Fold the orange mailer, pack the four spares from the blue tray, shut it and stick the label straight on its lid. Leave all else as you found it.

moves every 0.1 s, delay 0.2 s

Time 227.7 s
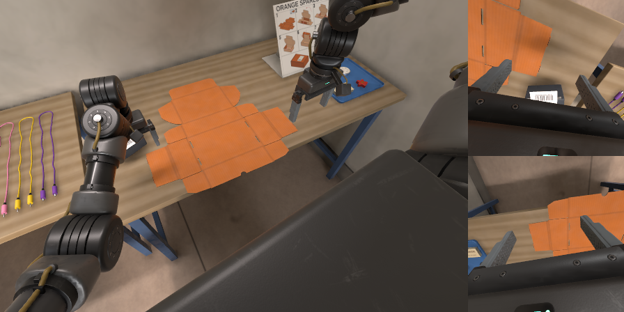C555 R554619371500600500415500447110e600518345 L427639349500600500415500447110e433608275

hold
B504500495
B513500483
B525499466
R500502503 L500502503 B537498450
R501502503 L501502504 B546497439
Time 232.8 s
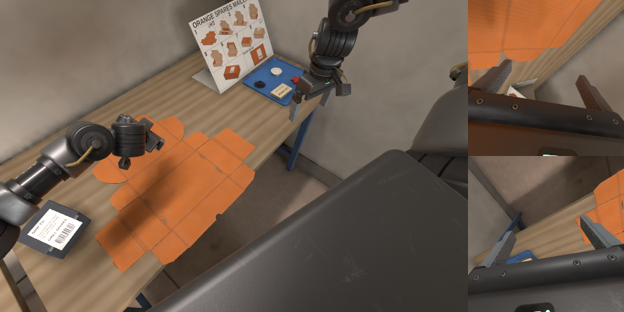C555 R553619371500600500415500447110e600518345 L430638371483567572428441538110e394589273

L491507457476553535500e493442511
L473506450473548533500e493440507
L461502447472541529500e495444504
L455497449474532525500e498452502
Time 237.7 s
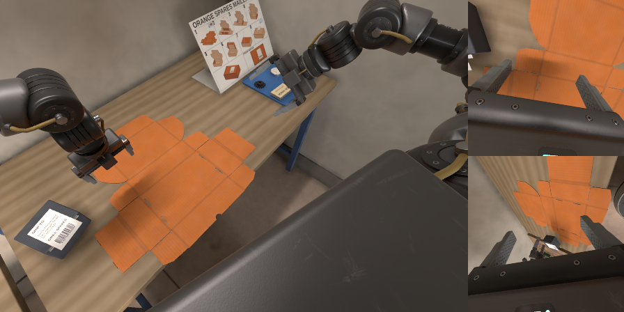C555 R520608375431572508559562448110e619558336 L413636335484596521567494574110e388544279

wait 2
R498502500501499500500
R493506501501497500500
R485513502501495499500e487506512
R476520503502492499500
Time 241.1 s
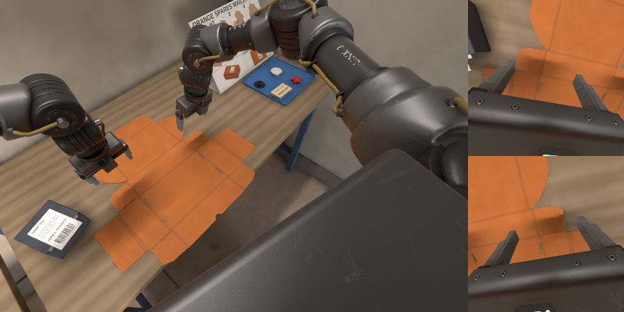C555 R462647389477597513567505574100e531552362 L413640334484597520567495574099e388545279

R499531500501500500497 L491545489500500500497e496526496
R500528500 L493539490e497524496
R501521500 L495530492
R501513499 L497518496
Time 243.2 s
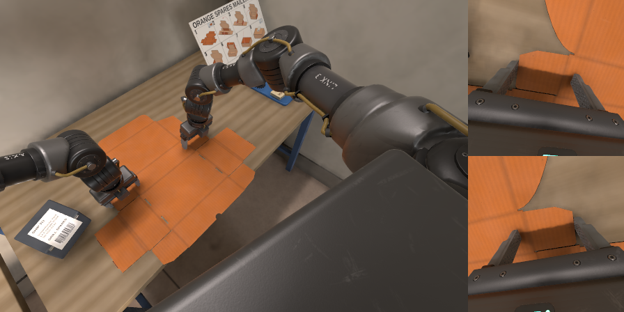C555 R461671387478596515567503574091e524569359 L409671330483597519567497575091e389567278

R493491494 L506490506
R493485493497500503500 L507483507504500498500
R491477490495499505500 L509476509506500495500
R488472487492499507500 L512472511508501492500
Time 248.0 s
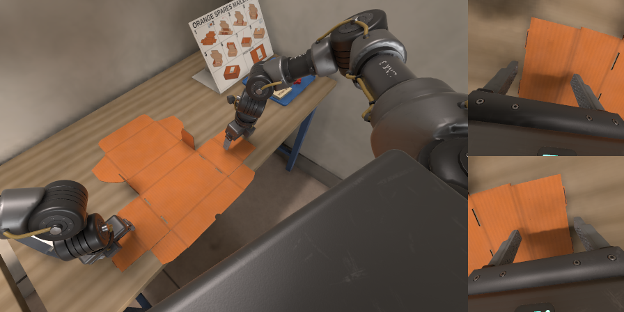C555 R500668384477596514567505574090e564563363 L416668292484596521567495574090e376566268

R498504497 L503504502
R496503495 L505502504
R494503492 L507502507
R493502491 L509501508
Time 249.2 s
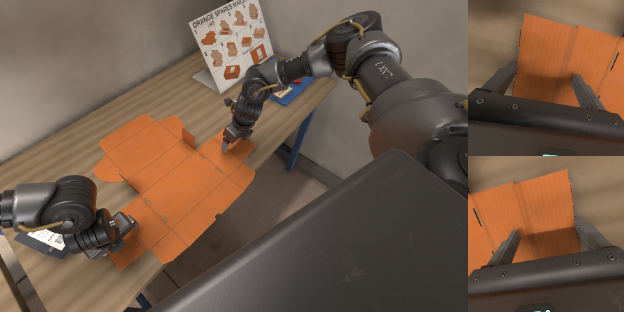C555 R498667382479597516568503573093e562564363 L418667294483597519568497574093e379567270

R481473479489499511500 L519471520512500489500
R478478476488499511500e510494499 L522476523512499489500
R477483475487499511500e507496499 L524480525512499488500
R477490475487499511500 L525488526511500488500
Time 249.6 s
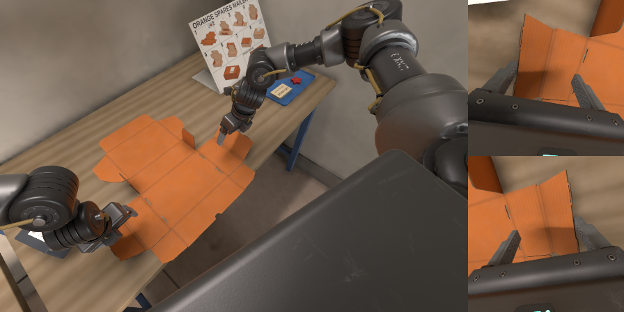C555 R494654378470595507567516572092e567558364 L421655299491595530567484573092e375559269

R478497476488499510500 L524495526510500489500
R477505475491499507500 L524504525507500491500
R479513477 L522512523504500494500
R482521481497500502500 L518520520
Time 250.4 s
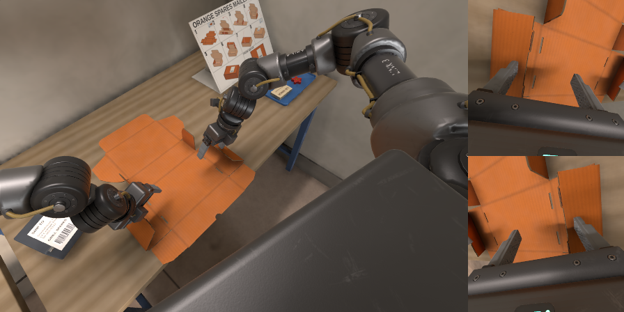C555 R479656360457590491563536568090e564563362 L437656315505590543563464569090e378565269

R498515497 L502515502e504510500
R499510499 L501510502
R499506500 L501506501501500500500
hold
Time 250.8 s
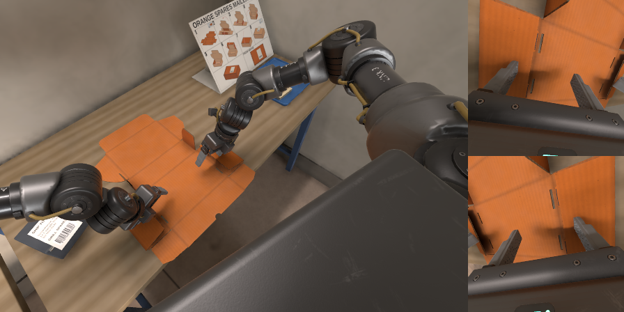C555 R477663359457590491563537568089e561568362 L439662317505590543563463569090e381571270

R500500500 L500500501
R497491498 L503491504
R493481494499502500500 L507481507499498499500
R486476488495512497500e489486503 L514475511498488496500
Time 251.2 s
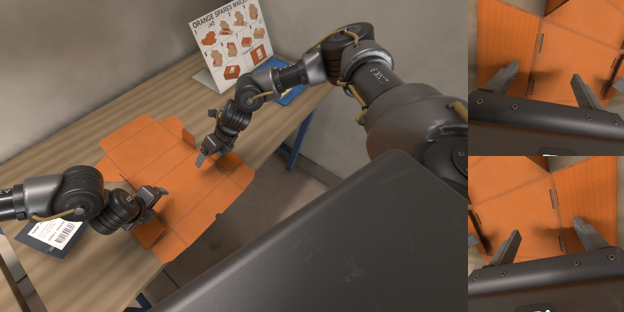C555 R477663359457590492563537568090e560569362 L439663317505590544563463569090e381572270

R482478485490523494503e477488503 L519478510495476492500
R478489489488529491500e468494502 L522488504493470491500
R477500494488530490500e463501500 L524500496493468491500
R475506496488531490500e462504498 L525506492493469491500
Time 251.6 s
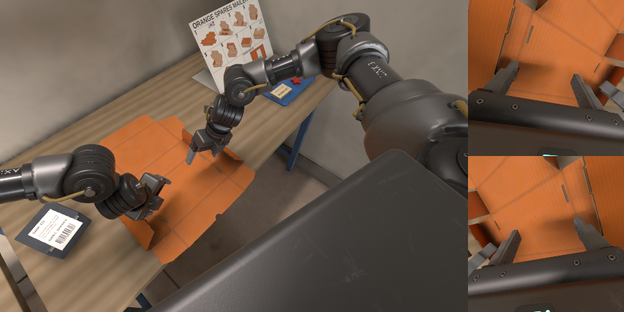C555 R471655354460591492578538550093e556565363 L445655321502592540543463582090e386567276

R475506497488531491500 L526507491493469490500e528507514
R475506496488531491500 L526506490493468490500e530498515
R475506496489530491504 L527507489492468490500e528499513
R476507496489530490500 L527507490492469491500e526497512
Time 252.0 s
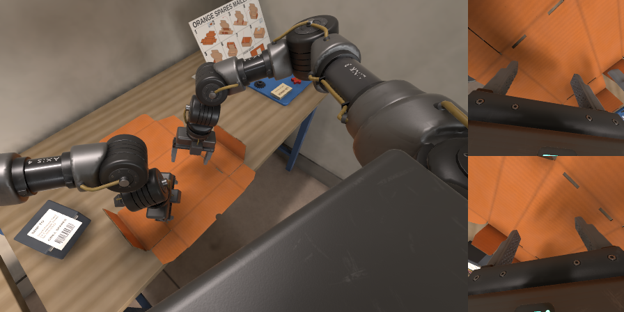C555 R461656352470595492595531505093e541565362 L455656317499595531499469595090e399570283

R476507496488530490505 L526508490493469491500e523501509
R475509495488530491500 L526510491493469491500
R475512495489530491500 L526513491493469490500
R480513495491525492500 L522513493494475492500
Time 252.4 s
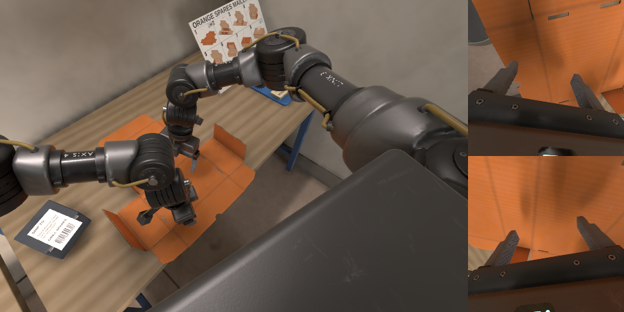C555 R451659351478597486591515461099e525569359 L466660313500598520454482587090e409569288

R486511496494518495500 L515511496496482494500
R493507498497509497500 L509507498498490497500
R498503499499503499500
hold
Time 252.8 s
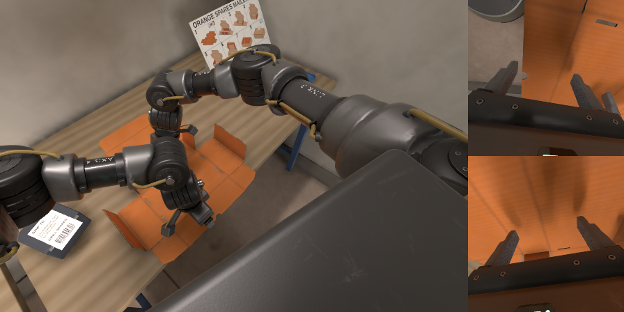C555 R444664349482597481574501433099e513574353 L474665311505599514427494568090e415577288

hold
R500507501 L500505500
R501513501 L500510500
R501515500 L500512500
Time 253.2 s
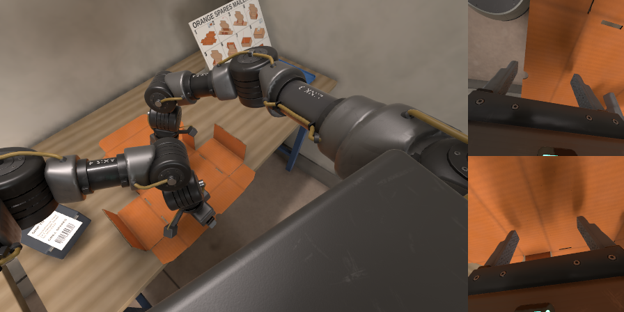C555 R443665349482597481574500432099e511575352 L474665311505599514426494567090e415577288

R500513500 L500511500
R500511500 L500509500
R500510499 L500507500
R501512499 L496504504
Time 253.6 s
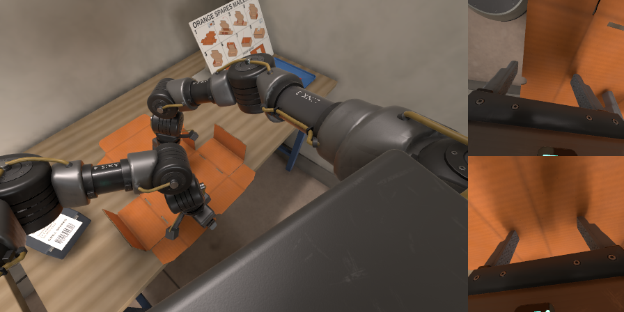C555 R443670349483597481574500433099e510578350 L474670311505599513426495567090e416580287

R502515498 L492502507
R503515497 L490501509
R504515496 L491501509
L492499508
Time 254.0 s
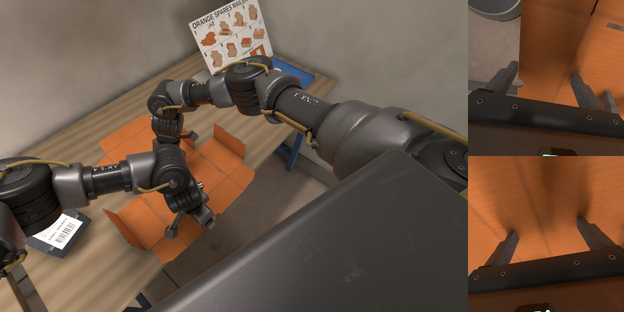C555 R443671350483597481574500433099e509579351 L473671313505599514426495568091e415582287

L492497508
R504516496 L491494508
L491490509
L490485510
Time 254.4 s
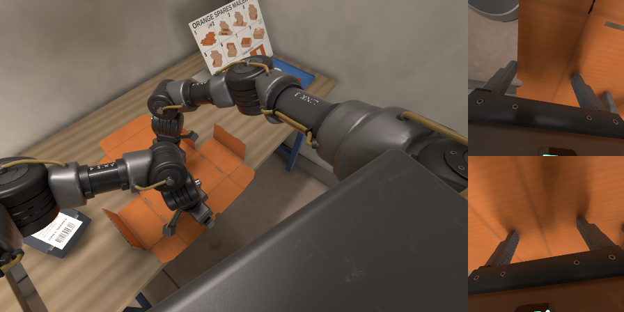C555 R443671350482597481574500432098e509579351 L472670313507599512427497568093e414581287

L488481511504499504500
R503515497 L485477514507499507500e501474508
L483474517509499510500e506466511
R502515498 L479474520510500511500e509462511
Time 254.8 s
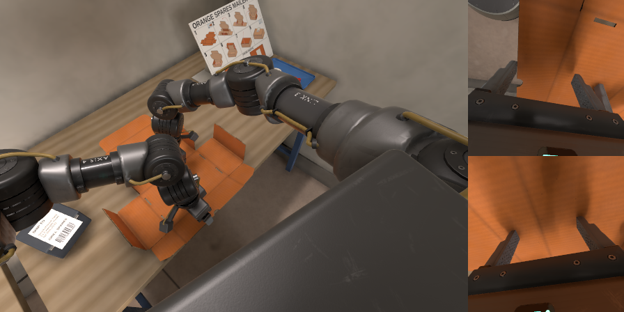C555 R443671350482597481574500432098e509579351 L471664314506599514427495568093e412578288

R501515499 L477478522510500511500e511461510
L476483523510499511500e513463509
R500514500 L476487522509499511477e512474506
R500513500 L479495519508500509500e510487503
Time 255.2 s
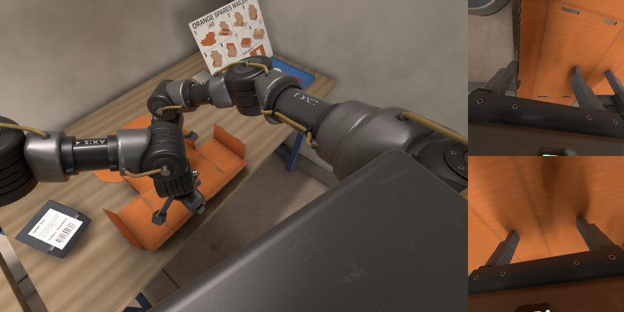C555 R443671350483597481574500432098e509579351 L465653320493597525428478566091e415564292

R500512500 L482503516506500507460e506499501
R500511500 L486512513504500504474e502507500
L488518512502500502466
L491522508
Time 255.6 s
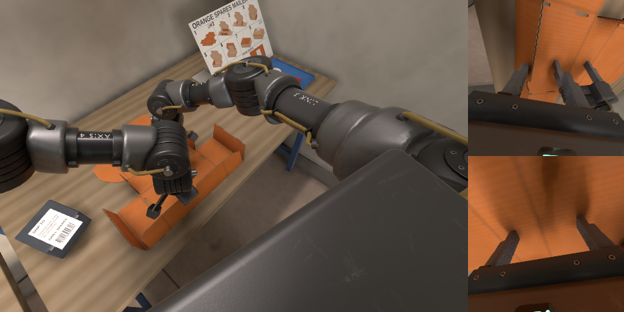C555 R443671350483597481574500432098e509579350 L458653326483593534431464563051e418558293

L493522506
L494519505
L495516504
L495513504
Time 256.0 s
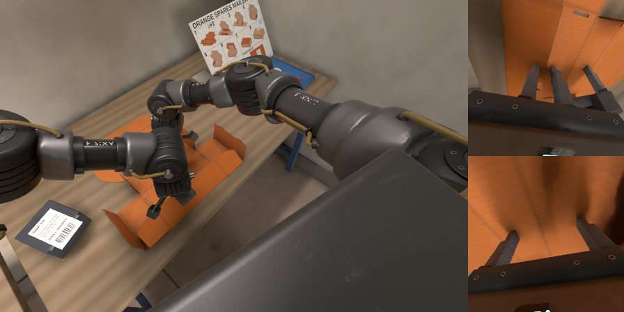C555 R443671350483597481574500432098e509579351 L456659329482592535432463563023e418562293

hold
hold
L497509502
hold
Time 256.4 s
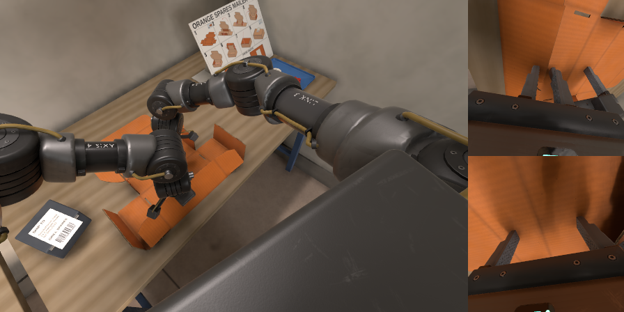C555 R443671350483597481574500432098e509579351 L455661330482592535432462563023e417564293

hold
hold
hold
hold
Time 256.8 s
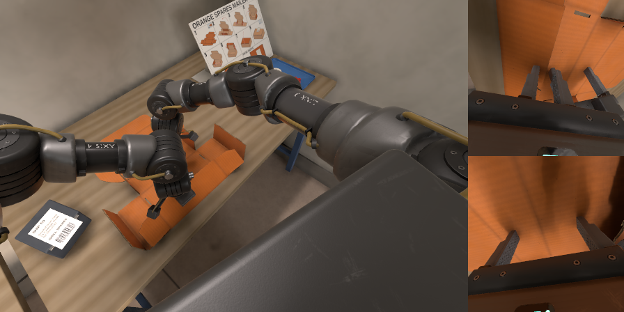C555 R443671350483597481574500432098e509579351 L455661330482592536432462563023e417564292

L502501498
L506494494
L511487490
L514482486499500499494
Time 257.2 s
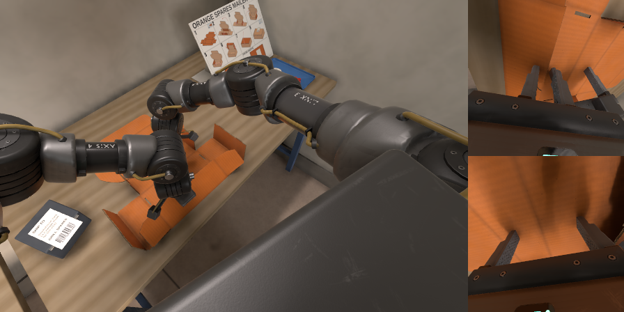C555 R443671350483597481574500432098e509579351 L456660329482592535432462563024e418564292

L515480478497500496500e502484502
L513479470495500493488e495479500
L507481464493500491500e484480497
L503484459492500490496e478484494
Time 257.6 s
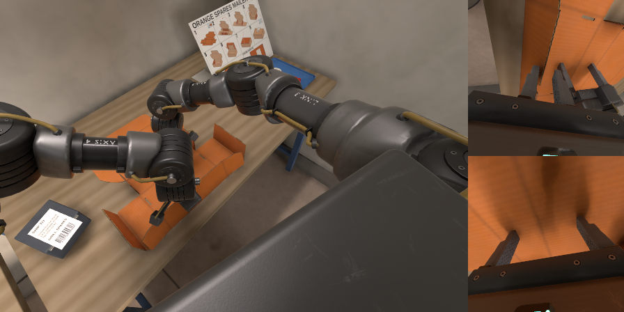C555 R443670349483597481574500432098e509579350 L461652321485593533430466563017e419559293

Re500505498 L495490455492500490500e472483492
L488495452492501490500e465487489
L483499451491501490500e458496484
L483501453491500490493
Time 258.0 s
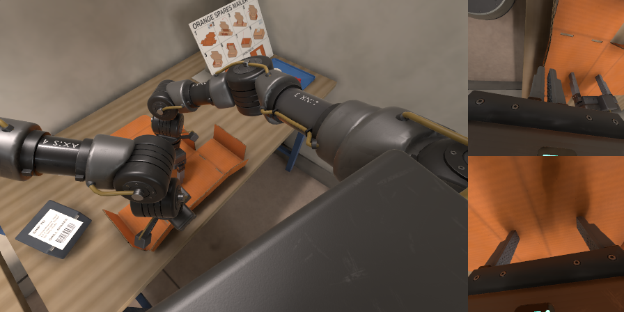C555 R443671350483597481574500432098e509579350 L462647304498597524427482566006e411552291

L483512463493500492500
L483524476495500494500
L486534492
L488539504498500499500
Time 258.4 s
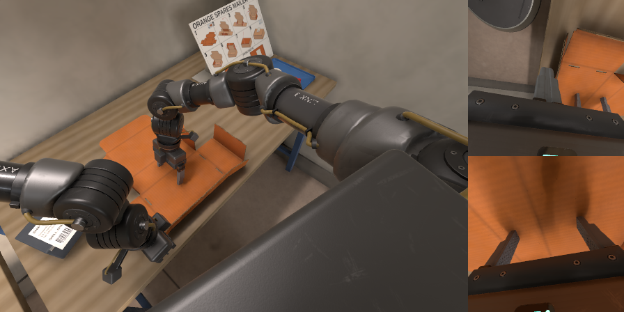C555 R443671350483597481574500432098e509579351 L456650287510598515426497568000e395554284

L489542509
L488538511
L478524515e484513486
L471509521500500499500e480497486
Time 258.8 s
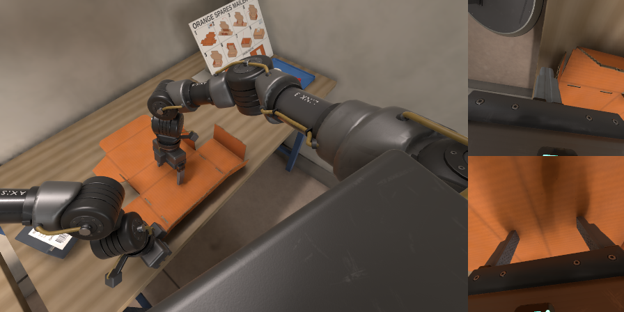C555 R443671350483597481574500432098e509579351 L451665287511599513426500568000e387568278

L472498528500500497500e480489487
L480496534499500495500
L491495539499499493500
L502496540500499491500
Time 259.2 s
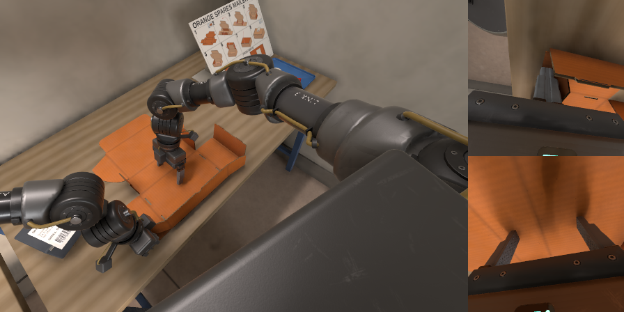C555 R443670350483597481574500432098e509579351 L441668296514598512427502568000e381570272

L515500538502499491500
L524503533504499492500
L532505522503500495500e520510513
L535504513e524508516
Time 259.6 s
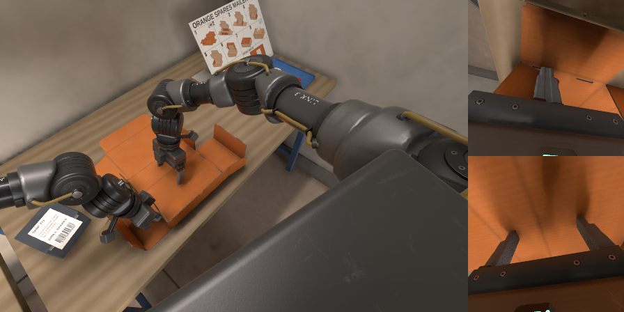C555 R443670350483597481574500432098e509579351 L444667311525596513426510567000e380570272

L532504505501500499500e520506513
L523503500
L512503498
L503500500
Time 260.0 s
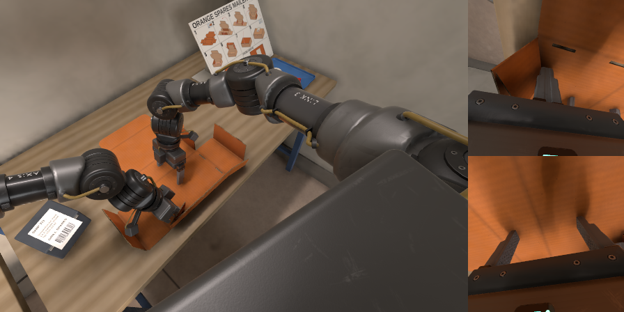C555 R443670349483597481574500432098e509579351 L456668315528595516427510567000e388573277

L497495506
L493487513
L488475520
R500509500 L484465522499500500510
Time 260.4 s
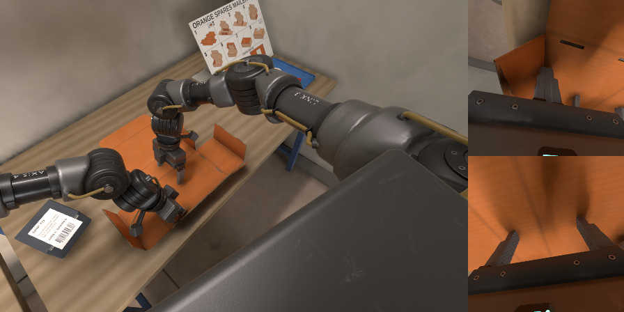C555 R443671350483597481574500432098e509579351 L458666316528595516427510567000e390573278

R500502500 L481456519499500501508
R501494499 L477455513498500502535e491459500
R508490491 L468469512497500505500
R516488481 L460488512495500509540
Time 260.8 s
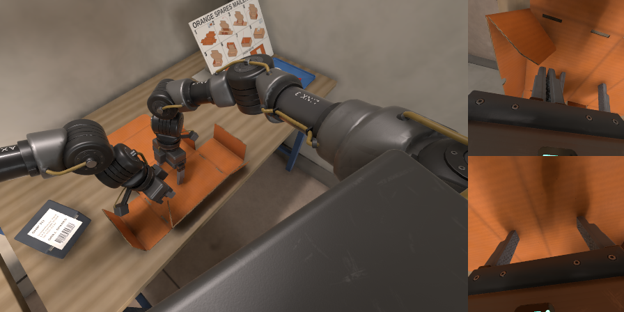C555 R444670349483597481574500433099e510578350 L452651322527595515427510567006e388563278

R522492472 L456501513494501511540
R523497469e524503507 L456508513494501511540
R518503474 L455511514494501511540
R511506483 L456510514494501511540
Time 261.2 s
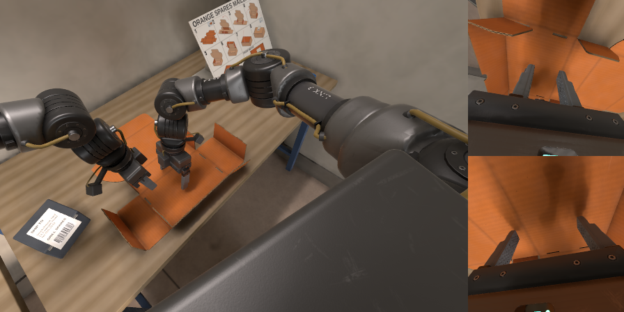C555 R450665341482597482574501432099e518577354 L435645328516598509426506567046e388551279

R506510491 L464508511495500509540
R502511498 L475505508497500507526
R500511500 L486503504
R500511500 L495501502500500502500
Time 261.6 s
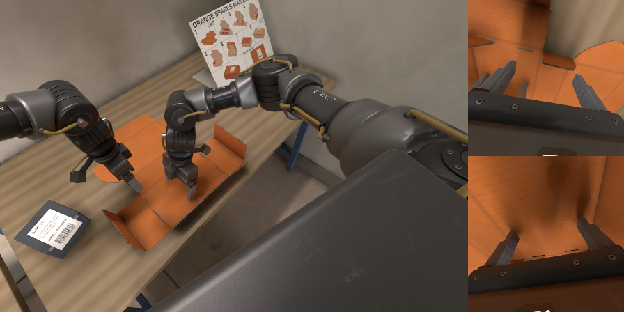C555 R455669334482597481574500432099e523581355 L420650332503600501426502567103e394551283

R500512499 L499501500
R500515500
R500516500
hold
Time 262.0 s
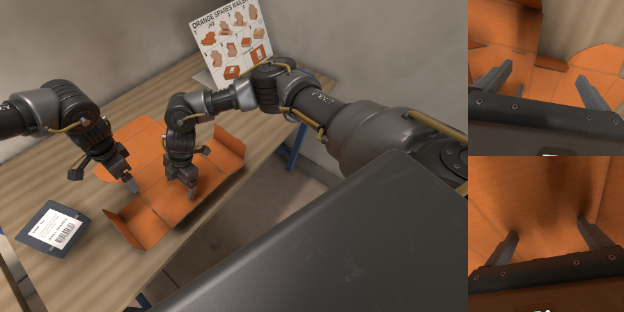C555 R454671335483597481574500432099e522582355 L417650334500600500426500567108e395552285

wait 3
L498502503
L497503504
L497503504
hold
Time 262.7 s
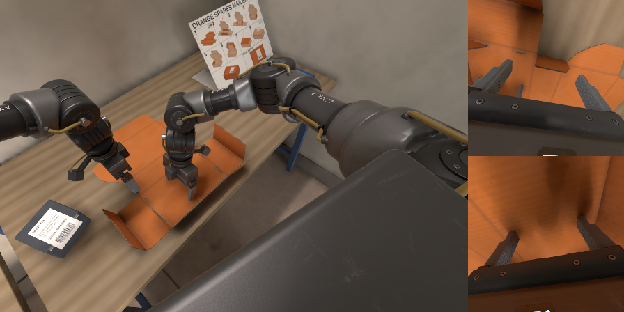C555 R454671335483597481574500432099e522582355 L417650334500600500426500567108e395552285

hold
L499514502
L499525502499500500500
L500528501
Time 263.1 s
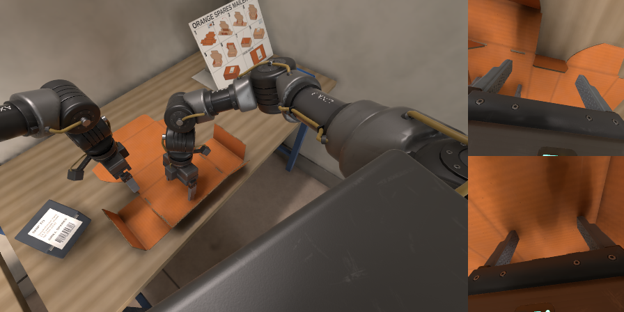C555 R454671335483597481574500432099e522582355 L416651334500600500426500567108e395552285

L501521501
L503510497
L506499495e497495499
L510488491e494486499
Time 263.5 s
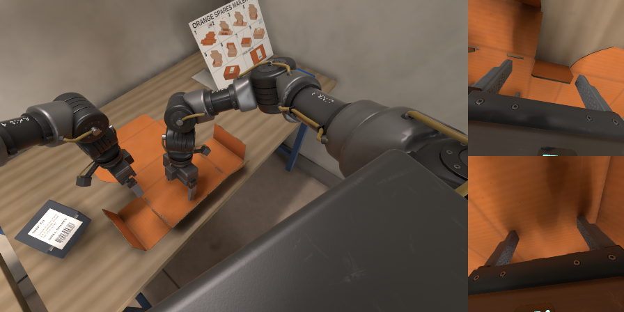C555 R454671335483597481574500432099e522582355 L417660334500600500426500567108e398559285

L514483488499500498500
L518482484497500497500
L522484481495500495500
L524489479
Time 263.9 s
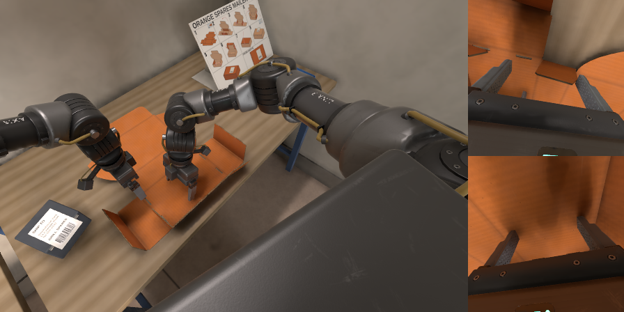C555 R454671335483597481574500432099e522582355 L421656330499600500426499567109e395555285

L524495479497501497500
L522500481497501497500
L520504483496501496500
L517506486495500495500
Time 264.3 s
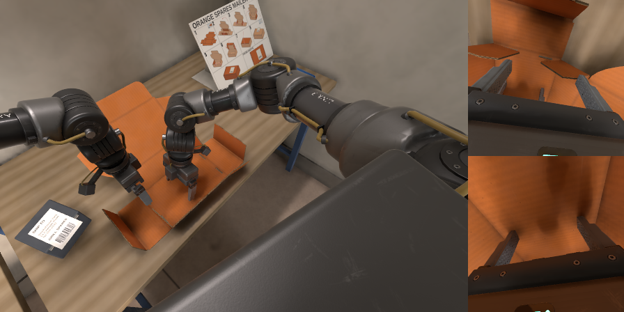C555 R454671335483597481574500432099e522582355 L429650323502600498426503567109e393551284

L514507488494500494500
L510508491494500494500e500506500
L507509493495501494500
L504510496498500498500
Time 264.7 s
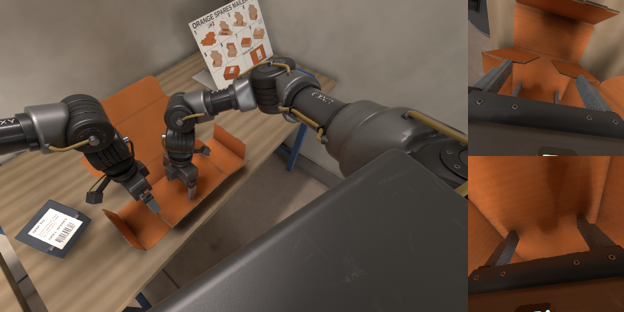C555 R454671336483597481574500432099e522582355 L436650317506600494426508567108e393553283

L502512498501500502500
L500514500501500502500
L498514501500500500491
L496514503
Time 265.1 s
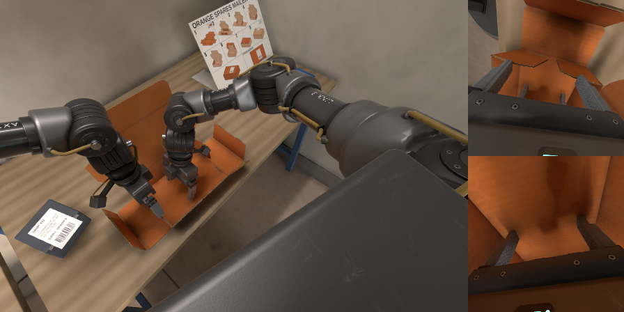C555 R454670336483597481574500432099e522582355 L439651314507600494426509567107e393553284

L495515504499501499485
L494516505500501501500
L495514505501500502491
L494516505502500503500
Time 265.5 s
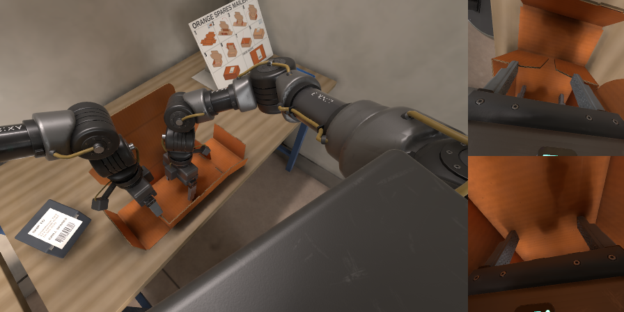C555 R454671336483597481574500432099e522582355 L438652315505600496426507567085e393554284

L494514505503500503489
L495515504502500503500
L496513503501500501493
L496513503500500501500
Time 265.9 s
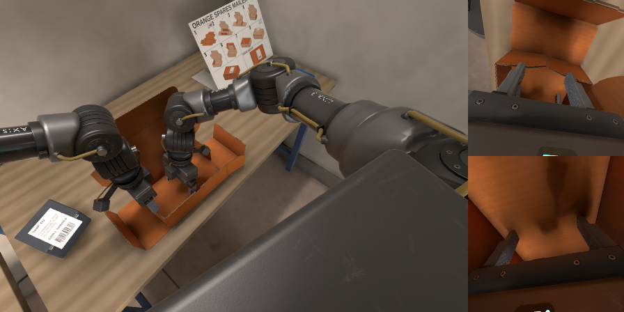C555 R453670336483597481574500432099e521582355 L437653316501600500426501568064e394555285

L495513504501500501500
L495512504501500502500
L495512504501500502505
hold
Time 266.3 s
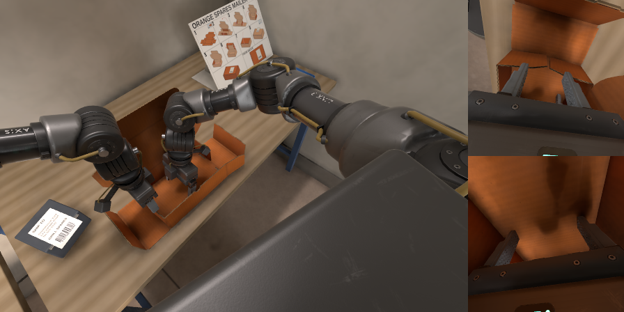C555 R453670336483597481574500432099e521582356 L437654316500600500426500568058e394555285

L495512504501500501500
hold
hold
hold
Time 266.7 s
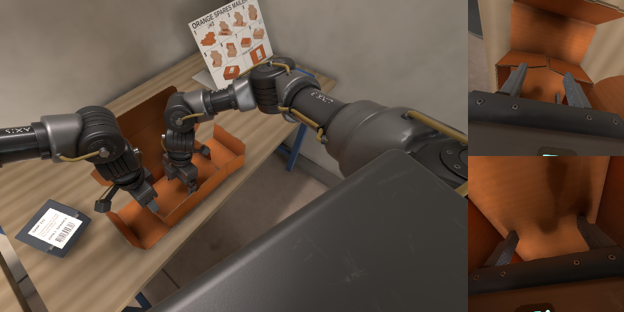C555 R453670336483597481574500432099e521582356 L437653316499600501426499568061e394555285

hold
R500505499
R500492499
R500472500
R499453503500500501497
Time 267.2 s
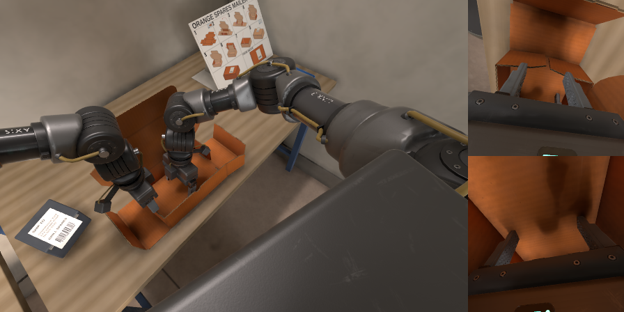C555 R454670336483597481574500432099e521582356 L437653316499600501426498568061e395554285

R501447503500500500497e505466511
R506452504500500499478e510465511 L496513503499500499500
R523469510e521476511
R540487515500500498475e536480512
